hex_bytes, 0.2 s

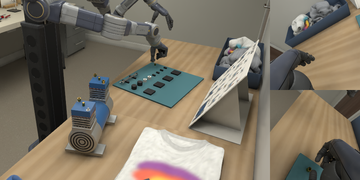R 145 592 1404, 0 100 0, 57 0 83, 10, tips 18 29 107, 18 65 108, 6 43 74, -9 40 66, -21 39 59. L 171 451 1584, 0 100 0, -99 0 15, 96, tips 15 12 123, 21 -106 124, 4 -106 125, -13 -107 122, -28 -104 102. Base. Camera 1425, 2 49 87, 100 -5 0

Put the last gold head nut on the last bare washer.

8018008E4800800800E60800800800800800800800800800800800800800800800800800800800800800000800800800800800800800800800800800800800800800800800800
